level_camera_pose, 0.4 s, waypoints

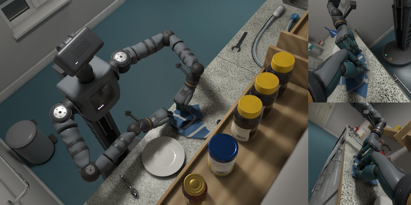R -95 1174 709, 39 88 28, 71 -48 51, 0, tips 17 42 123, 21 55 126, 5 54 126, -13 47 122, -28 49 109. L -22 1162 769, 0 100 0, 71 0 70, 0, tips 15 -40 125, 22 -51 126, 5 -52 126, -13 -47 121, -28 -49 110. Camera 2136, -11 82 56, 99 14 0
R476793427539588528571452551000t500500500i500500500m500500500r500500500l500500500 L494791442500600500571500570000t500500500i500500500m500500500r500500500l500500500

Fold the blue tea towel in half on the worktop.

R476782427538588528572453551000t503532483i498478490m500488493r500499500l500501500 L494781441499600499571501571000t505461479i496524488m500511494r500499501
